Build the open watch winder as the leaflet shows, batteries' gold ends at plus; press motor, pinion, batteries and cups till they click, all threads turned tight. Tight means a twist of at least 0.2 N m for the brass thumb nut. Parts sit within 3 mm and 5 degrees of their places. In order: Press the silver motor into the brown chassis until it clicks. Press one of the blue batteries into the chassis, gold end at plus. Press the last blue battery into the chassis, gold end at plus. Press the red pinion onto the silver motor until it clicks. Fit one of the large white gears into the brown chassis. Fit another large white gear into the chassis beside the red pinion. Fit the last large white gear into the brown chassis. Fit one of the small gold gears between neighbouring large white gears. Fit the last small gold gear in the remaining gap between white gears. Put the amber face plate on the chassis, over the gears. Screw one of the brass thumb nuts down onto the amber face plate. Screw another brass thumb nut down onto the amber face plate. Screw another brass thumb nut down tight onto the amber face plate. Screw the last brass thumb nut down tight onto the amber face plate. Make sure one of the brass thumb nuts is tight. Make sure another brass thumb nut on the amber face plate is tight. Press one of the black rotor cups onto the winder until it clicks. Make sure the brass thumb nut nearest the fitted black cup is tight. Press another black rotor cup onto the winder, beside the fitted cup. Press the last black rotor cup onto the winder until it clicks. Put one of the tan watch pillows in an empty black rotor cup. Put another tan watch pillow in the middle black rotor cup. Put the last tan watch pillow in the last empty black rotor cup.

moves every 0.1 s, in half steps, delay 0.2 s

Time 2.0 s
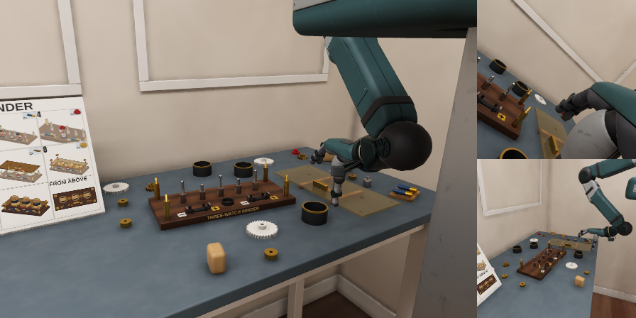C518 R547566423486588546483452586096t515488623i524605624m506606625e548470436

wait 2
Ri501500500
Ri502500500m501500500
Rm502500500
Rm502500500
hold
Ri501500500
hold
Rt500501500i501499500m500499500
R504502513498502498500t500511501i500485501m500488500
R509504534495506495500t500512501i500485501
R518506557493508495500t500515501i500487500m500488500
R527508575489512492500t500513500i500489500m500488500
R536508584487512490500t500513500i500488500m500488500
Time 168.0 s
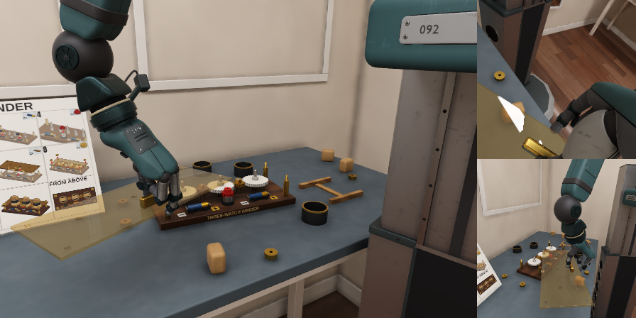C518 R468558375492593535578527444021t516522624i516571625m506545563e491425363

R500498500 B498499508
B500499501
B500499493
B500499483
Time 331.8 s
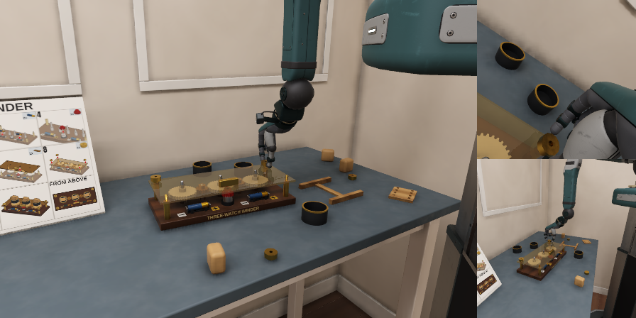C518 R519575481494600502473496596018t514523624i515570625m507544572e537436445

R500500500501498498500m500500501
R498500499504490493500
R496500499506480485500
R497500497509474482500
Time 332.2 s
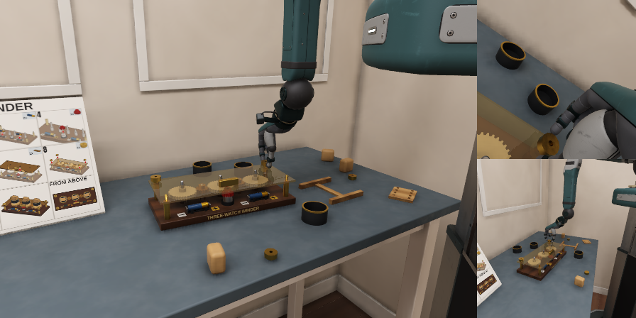C518 R519575481496600503470496595018t515524624i515570626m506543574e537436445

R497500497509474482500
R499502498509474482500
R497500497511474483500
R497500497511474483500
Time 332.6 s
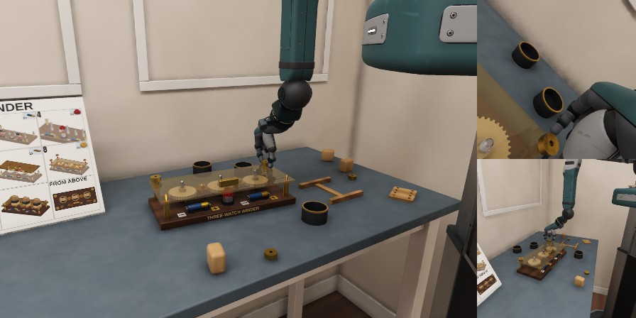C518 R519575481508599510451495587018t515524624i515570626m506543574e536436445

R497502497509474482500
R497502497509476482500
R497502497511478484500
R498502499507486490500
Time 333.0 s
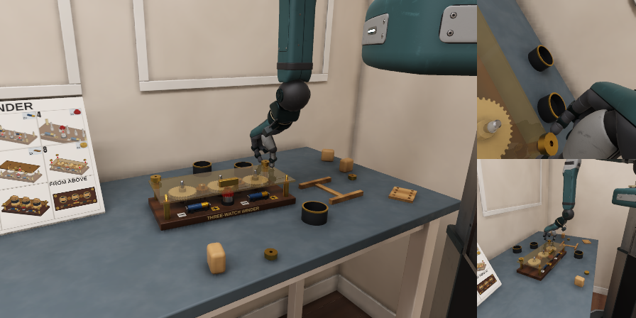C518 R519575481518596520435496576018t515524624i515570626m506543574e534436444

hold
hold
R500500500
R500500500500500500500t500504501i500494500
Rt500504500
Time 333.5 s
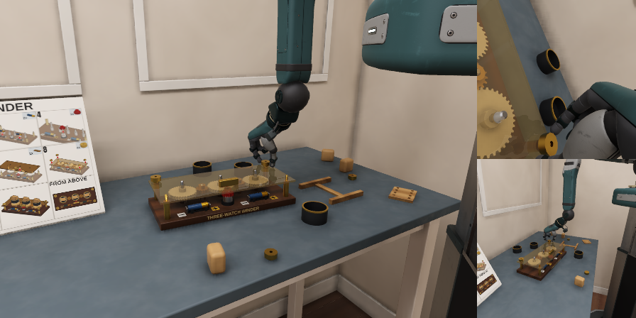C518 R519575481521595524430497571018t515524624i515570626m506543574e533437444

Rt500505500i500494500
Rt500506500i500494500
Rt500505500i500499500
Rt501507498i501491497
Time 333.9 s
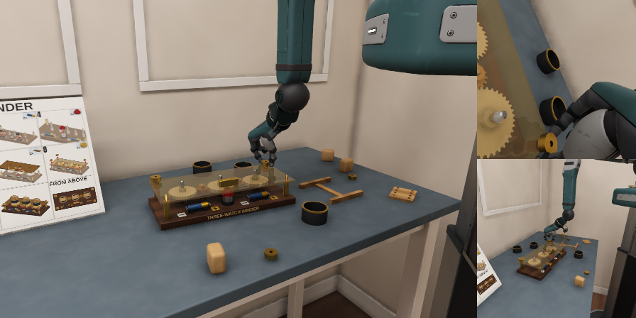C518 R519575481521595524430497571011t515528625i515565626m506543574e533437444

Rt503523492i505475490m500500497
Rt505536483i508462481
Rt503530488i504469486m500500497
Rt502527489i502472487m500500497
Rt502526490i504472488m500500497
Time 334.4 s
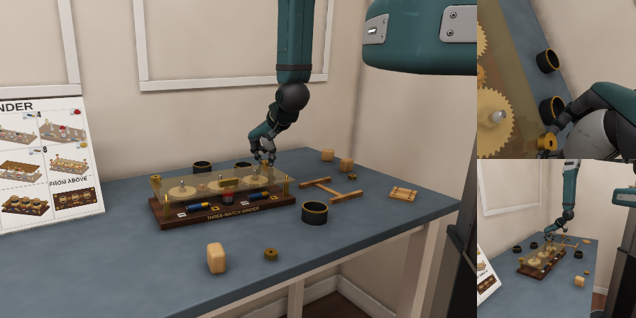C518 R519575481521595524430497572007t516530624i517563626m506543572e534437444

Rt502521492i503478491m500500497
Rt502518494i503480493m500500497
R500500500499502502500m500500497
R500500500493512508500m500500497
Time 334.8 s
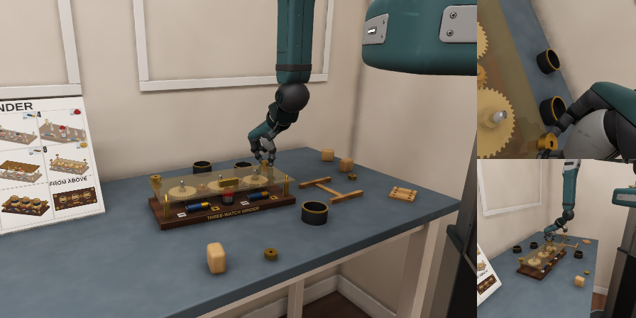C518 R519575481521595524430497571008t515530624i515563625m506544568e533437444

R501498502487524515500t503519494m500500497
R503498505484530518500
R503498503486530519500
R503498503489528517500t506524491i505476490m500501498
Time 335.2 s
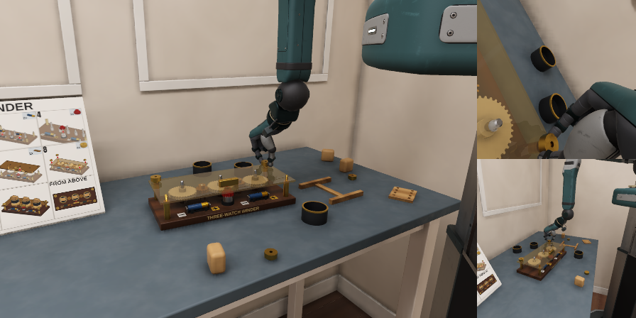C518 R519575481514598514442497581008t513529624i515562625m506544564e535436444

R506498502491528518500t507528489i505473488
R506498502491528518500t509532486i503469484
R502500501492528519500t510536483i497466481
R504498501494530521500t512539480i503462478
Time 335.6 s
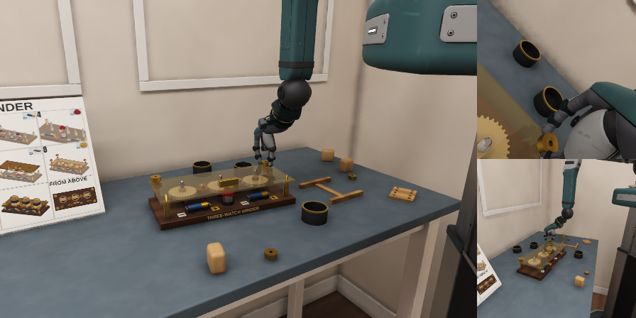C518 R519575481503600504460497592007t511531624i520561625m506545563e536435445

R510498503494528519500t516541479i507462478
R508498502497518512500
Rt519540479
hold
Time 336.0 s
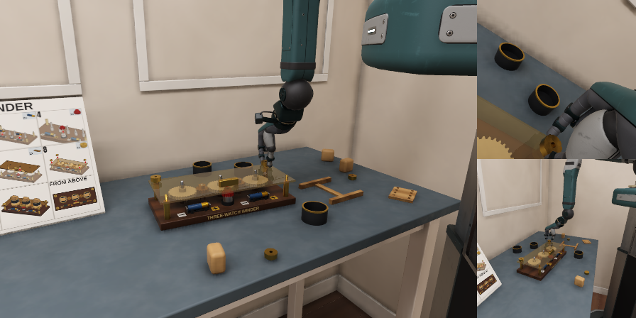C518 R519575481490600501477497597006t506531623i517561625m506545563e537436445

R508498502500502500500
Rt521540478
R500500500500500500500
hold
Rt523541478
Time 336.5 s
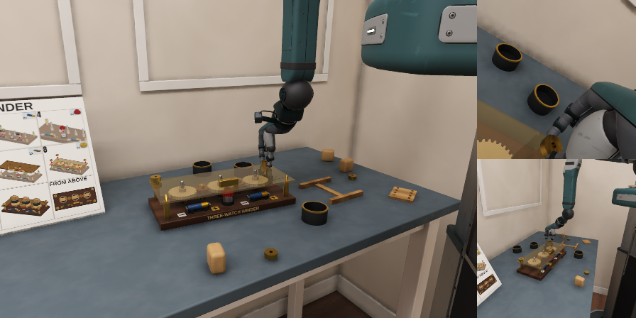C518 R518575481490599501478497597006t506531623i517561625m506545563e537436445

hold
hold
R500500500500500500500
Rt524541477i507463479
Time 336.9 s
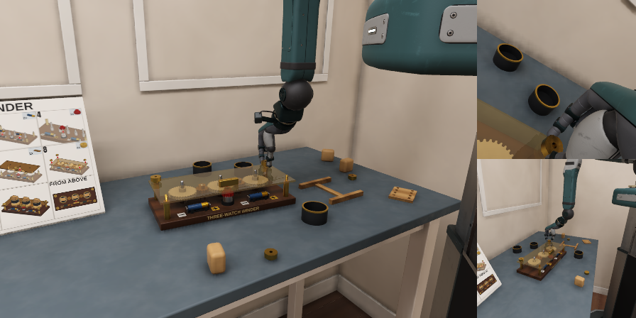C518 R518575481490600501477497597006t506531623i517561625m506545562e537436445

hold
hold
R504498501500502500500t518533487i505471486
R508498502500504500500t508512498i501489497
R508498502t500499500i500501500
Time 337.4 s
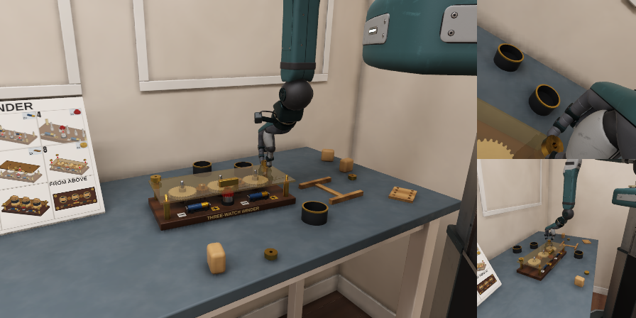C518 R518575481490600501477497597006t506531623i517561625m506545562e537436445

Rt500497500i500503500
R508500502t501495500i500505500
Rt506492501i499508500m500499505
Rt508494501i499508500m500498507
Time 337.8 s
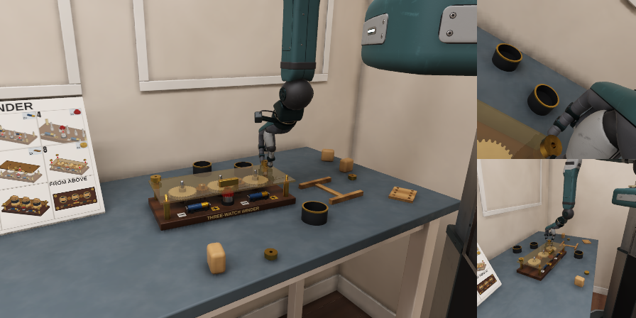C518 R519575481490599501478497598012t505528623i517565625m506545562e537436446

Rt507497501i498504500m500499509
Rt505500501i499500500
R502500501m500501505
Rt502501500m500500502
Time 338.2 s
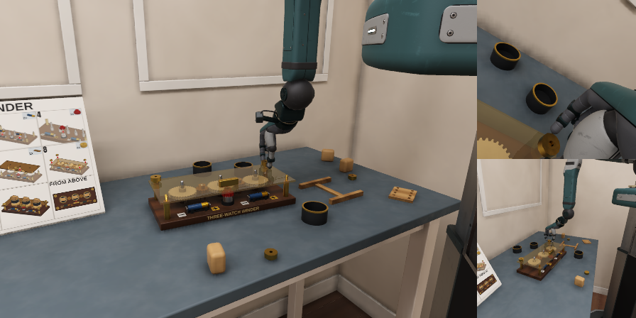C518 R519575481490600501478497598019t513523624i515571626m506543571e537436446

Rm500500502
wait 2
R506482502t500499500i500501500
R516466509500504500500
R542476521501510498500
